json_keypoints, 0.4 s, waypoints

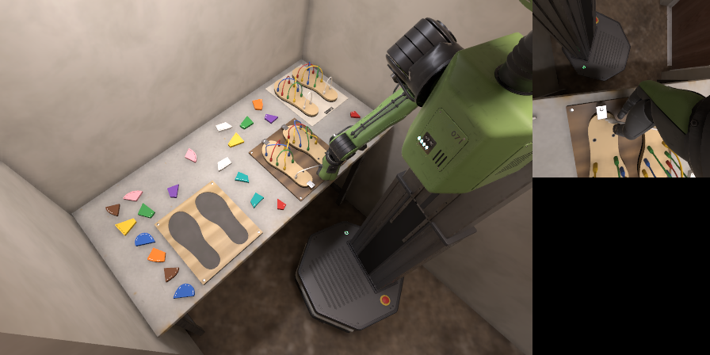R 93 -312 46, -16 -70 -69, 34 62 -71, 4, tips 15 33 124, 16 61 126, 6 44 74, -10 40 66. Base. Camera 563 199 1105, -20 -45 -87, -92 39 1
{"arm": {"points": [112.7, -227.9, 129.4, 89.2, -319.7, 54.8, 97.4, -304.5, 37.5], "thumb": [15.2, 33.1, 124.3], "index": [15.7, 61.3, 125.7], "middle": [6.5, 43.8, 74.4], "ring": [-9.9, 40.2, 66.5]}, "base": [0.0, 0.0, 0.000]}

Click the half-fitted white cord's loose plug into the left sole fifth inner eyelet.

{"arm": {"points": [112.7, -228.8, 129.1, 89.8, -319.1, 52.8, 96.6, -306.6, 38.7], "thumb": [15.2, 37.1, 124.3], "index": [15.7, 56.3, 125.7], "middle": [5.6, 43.8, 74.1], "ring": [-9.9, 40.2, 66.6]}}
